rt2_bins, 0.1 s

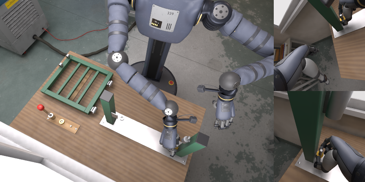R 604 238 73, 4 47 -88, 100 -9 0, 11, tips 17 28 107, 18 63 108, 6 45 65, -10 42 58, -22 41 53. L 419 364 172, -27 15 -95, -92 -31 22, 96, tips 15 12 123, 21 -106 124, 4 -106 125, -13 -107 122, -28 -104 102. Base. Camera 816 46 966, -44 -8 -89, -29 95 6

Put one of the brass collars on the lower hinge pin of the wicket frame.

0 128 127 128 128 128 128 225 128 126 128 128 130 128 128 127 129 128 127 129 128 128 128 128 128 128 128 128 128 0 128 128 128 128 128 128 128 128 128 128 128 128 128 128 128 128 128 128
